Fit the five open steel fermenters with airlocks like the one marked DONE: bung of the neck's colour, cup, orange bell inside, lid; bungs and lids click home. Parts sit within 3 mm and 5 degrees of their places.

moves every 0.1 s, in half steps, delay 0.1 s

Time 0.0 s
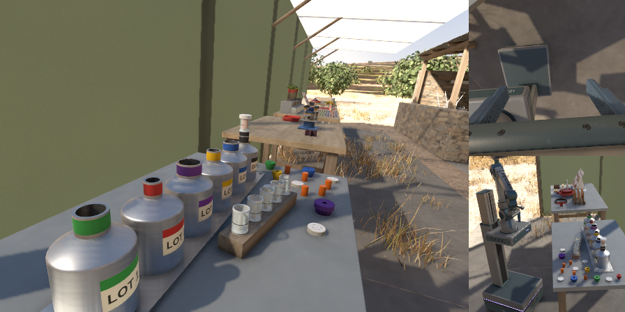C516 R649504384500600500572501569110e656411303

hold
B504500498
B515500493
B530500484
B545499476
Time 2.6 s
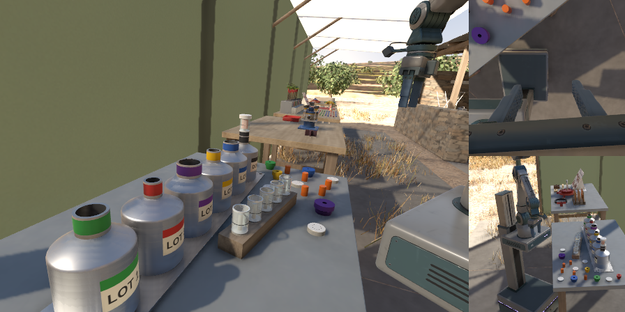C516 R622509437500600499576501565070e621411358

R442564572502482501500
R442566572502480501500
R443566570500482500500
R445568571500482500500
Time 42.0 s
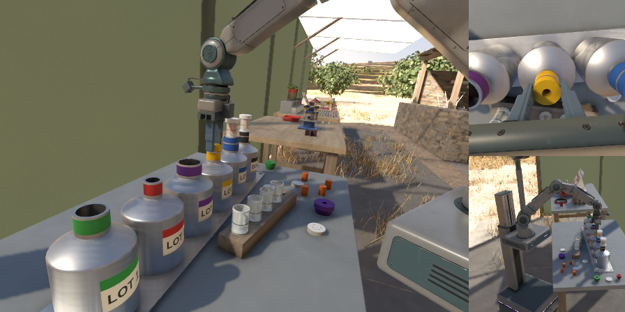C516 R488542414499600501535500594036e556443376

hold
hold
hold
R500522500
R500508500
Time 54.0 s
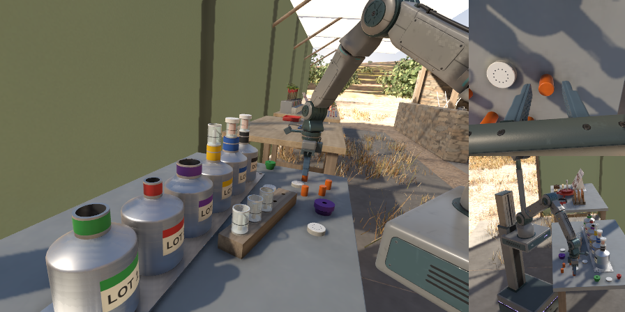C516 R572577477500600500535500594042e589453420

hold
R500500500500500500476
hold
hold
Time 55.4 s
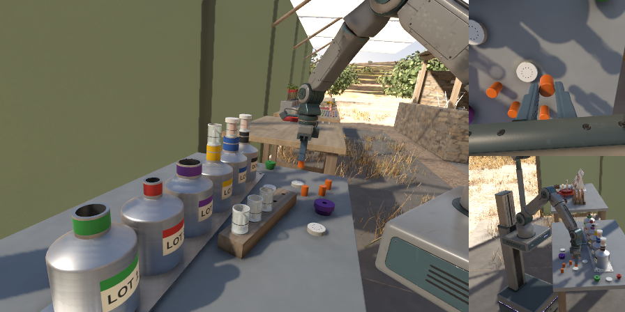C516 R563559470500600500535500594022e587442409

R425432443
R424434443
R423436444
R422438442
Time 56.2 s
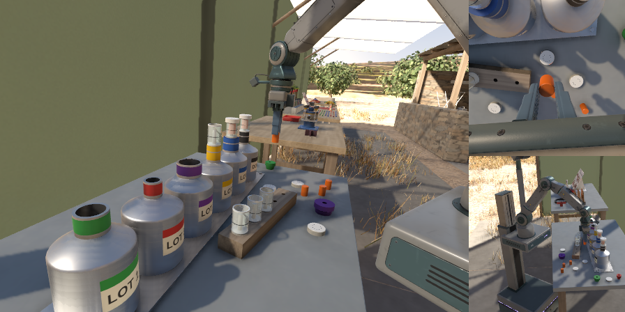C516 R533533447500600500535500594021e580430388

R419448438
R419450438
R417452438
R415454437
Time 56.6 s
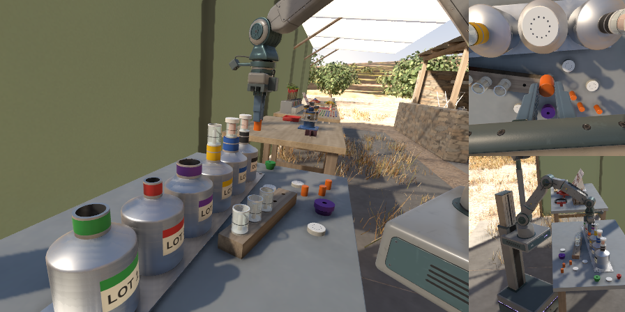C516 R516523435500600500535500594021e576429381

R415458437
R416464435
R417474438
R432494448
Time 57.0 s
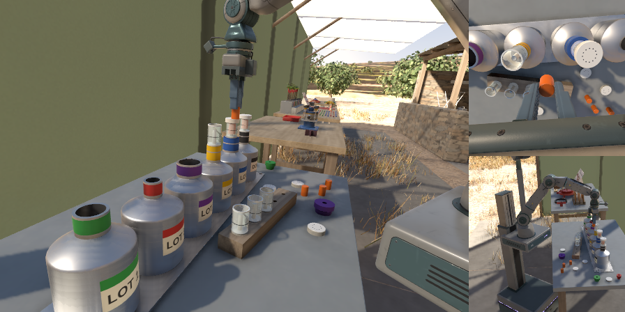C516 R499514422500600500535500594021e570431376

R452512464
R475514482
hold
hold
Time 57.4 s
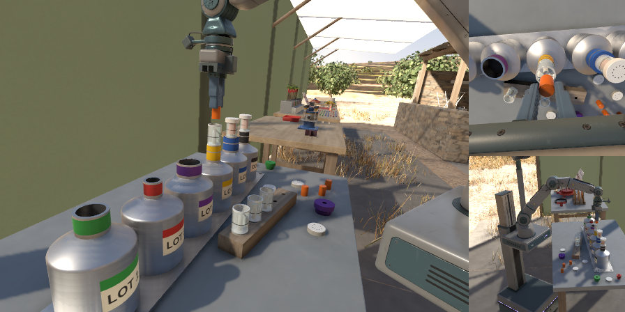C516 R488515414501600500535500594021e563435374

hold
hold
R500522500
R499542502
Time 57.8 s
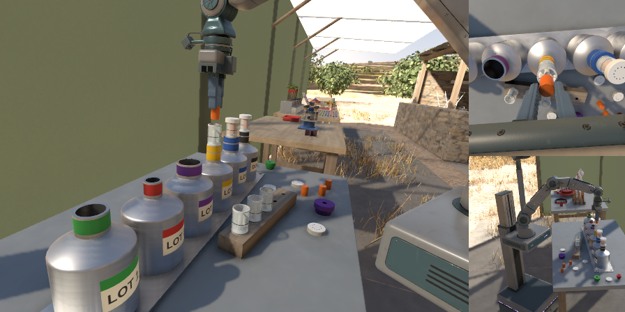C516 R488515414500600500535500594021e563435374

R499552502
R499544502
R502526501
hold
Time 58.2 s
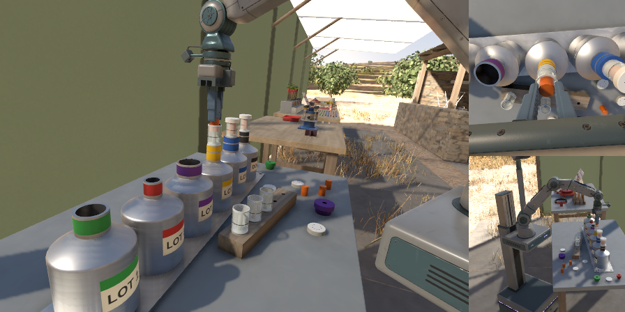C516 R488523414500600500535500594021e561437375

hold
R501500498
hold
R500500500500500500510
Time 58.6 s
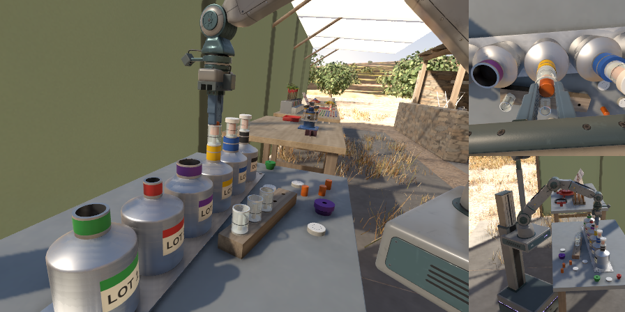C516 R488525414500600500535500594021e561438375

hold
hold
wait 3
R512480502
R528464505
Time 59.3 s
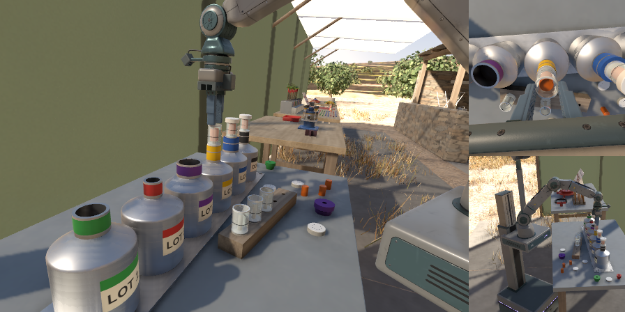C516 R488525414500600500535500594031e561438375

R560470512
R587496519
R599520528
R600532530
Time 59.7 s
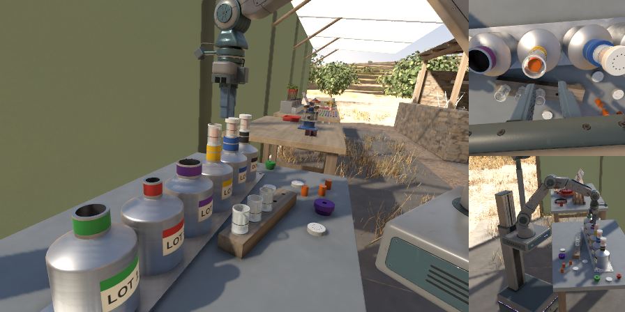C516 R498520416500600500535500594031e569431374

R596540535
R594546541
R590550545
R585552546500500500532
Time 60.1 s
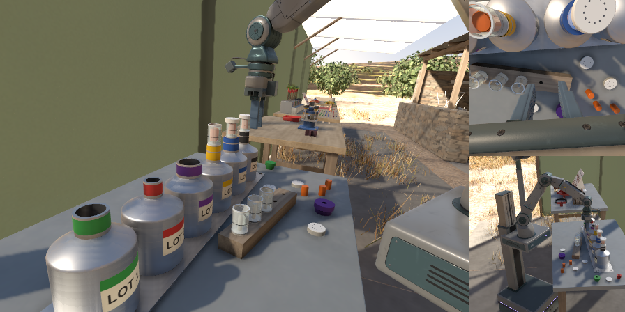C516 R518528423500600500535500594031e578426376

R581554551e512504524
R578556554
R575558557
R571560560
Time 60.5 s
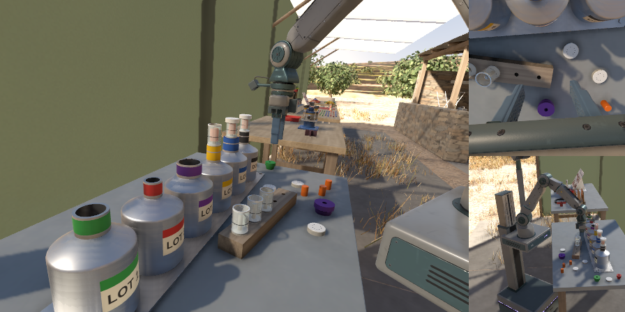C516 R535539433500600500535500594063e581427381

R568562563
R563564565
R560566566
R558568567
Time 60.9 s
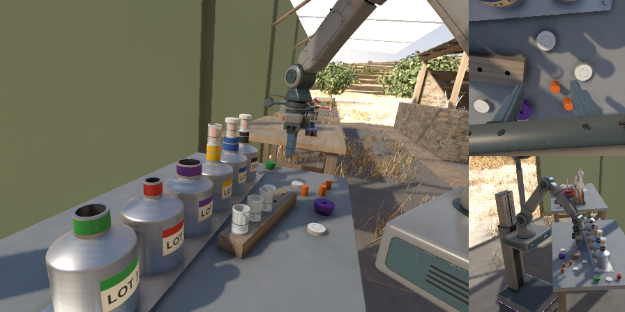C516 R548551445500600500535501594063e583432392

R552570565
R543572560
R532566545
R521556529
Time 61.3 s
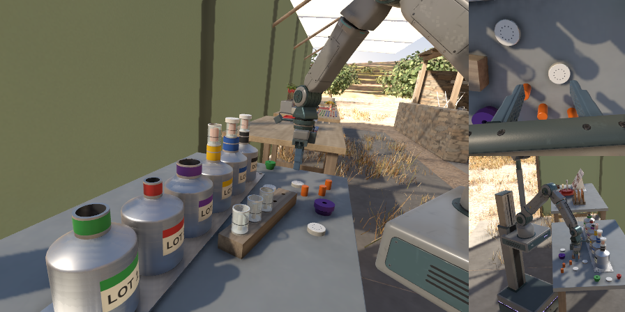C516 R559566458500600499535501594063e584441406

R509532514
hold
hold
hold
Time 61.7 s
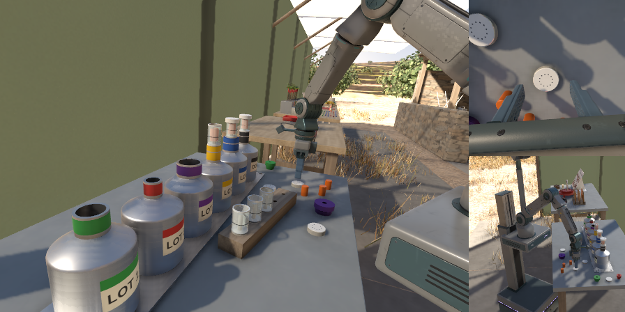C516 R562573462500600500535500594063e584446411

hold
R499522497
R499544497
R499554497
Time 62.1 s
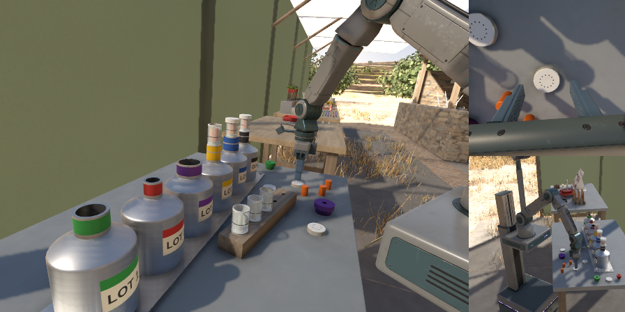C516 R562576462500600500535500594063e583447412

R500542500
R500524500
hold
hold
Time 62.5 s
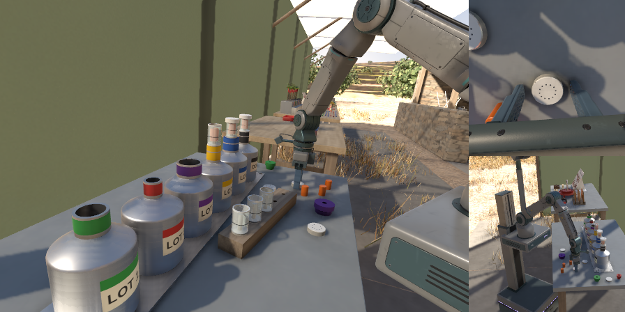C516 R561583462500600500535500594063e582452415

R500498500500500500467
hold
R500500500
hold
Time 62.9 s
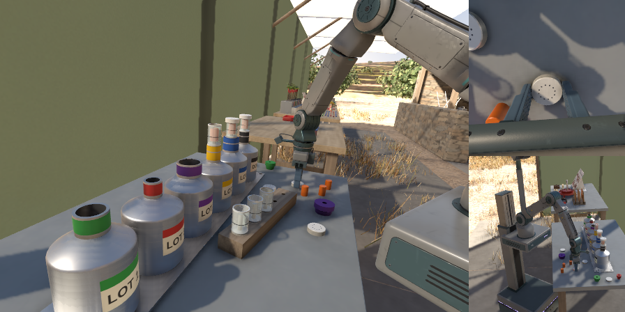C516 R561583462500600500535500594042e582452415

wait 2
R497474497
R488448491
R471424480
R452418469
